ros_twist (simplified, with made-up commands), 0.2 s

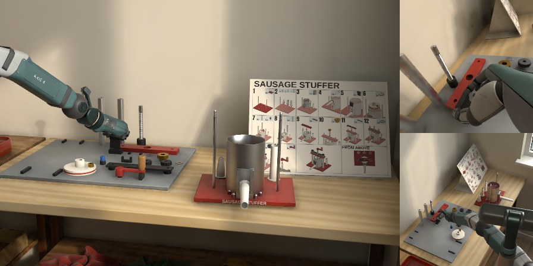R 776 447 921, 19 77 -60, 91 -37 -19, 19, tips 15 23 124, 15 69 125, 6 45 63. Base. Camera 356 -1295 1391, 37 90 -25, 93 -38 1

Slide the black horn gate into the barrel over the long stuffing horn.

twist: {linear: {x: -0.063, y: 0.021, z: 0.149}, angular: {x: 0.01, y: -0.05, z: 0.09}}
gripper: {position: 0.004}
thumb: {thumb_x: 0.000, thumb_y: 0.000, thumb_z: 0.000}
index: {index_x: 0.000, index_y: 0.000, index_z: 0.000}
middle: {middle_x: 0.000, middle_y: 0.000, middle_z: 0.000}
cmd_vel: {linear: {x: 0.000, y: 0.000}, angular: {z: 0.00}}
